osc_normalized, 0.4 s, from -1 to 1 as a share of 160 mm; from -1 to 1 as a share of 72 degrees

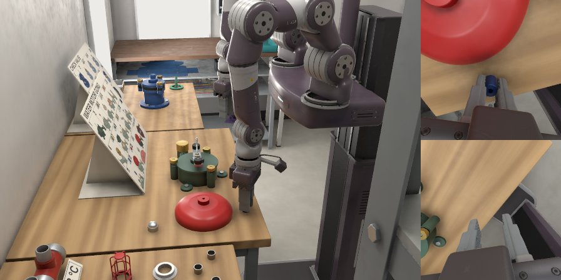R 286 -124 993, 0 0 -100, -69 -73 0, 34. L 289 280 883, 0 0 -100, -50 -87 0, 18. Base. Camera 487 1242 1545, -9 -90 -43, -99 11 -1

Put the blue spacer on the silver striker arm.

[0.000, 0.000, 0.000, 0.000, 0.000, 0.000, 0.27, 0.014, -0.024, 0.062, 0.000, 0.000, 0.000, 0.99, 0.000, 0.000, 0.000]
